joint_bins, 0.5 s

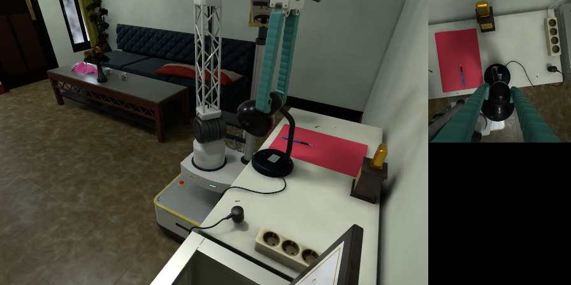R joints -55 -6 94 0 92 -20, 336 397 253, 0 0 -100, 97 -25 0, 64. Torso joints 122. Camera 1080 610 581, -73 -41 -55, -50 86 2

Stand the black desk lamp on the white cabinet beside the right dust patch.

129 145 100 129 139 121 60 128
